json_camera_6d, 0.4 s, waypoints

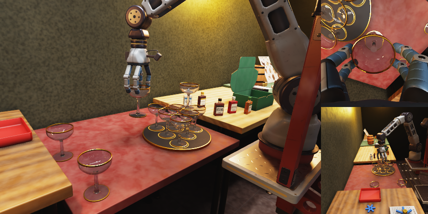R -87 -74 810, -4 96 28, -34 25 -91, 76, tips 19 -48 147, 18 43 147, -18 43 147, -18 -47 147. Camera 412, 5 -96 -28
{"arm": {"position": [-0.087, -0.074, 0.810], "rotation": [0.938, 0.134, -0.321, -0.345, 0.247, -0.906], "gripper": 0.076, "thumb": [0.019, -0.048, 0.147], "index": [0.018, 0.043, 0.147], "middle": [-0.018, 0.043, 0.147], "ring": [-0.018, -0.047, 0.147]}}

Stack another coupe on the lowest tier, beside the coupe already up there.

{"arm": {"position": [-0.002, -0.119, 0.912], "rotation": [0.938, 0.133, -0.321, -0.345, 0.247, -0.906], "gripper": 0.061, "thumb": [0.019, -0.038, 0.147], "index": [0.018, 0.024, 0.144], "middle": [-0.018, 0.024, 0.145], "ring": [-0.018, -0.023, 0.144]}}
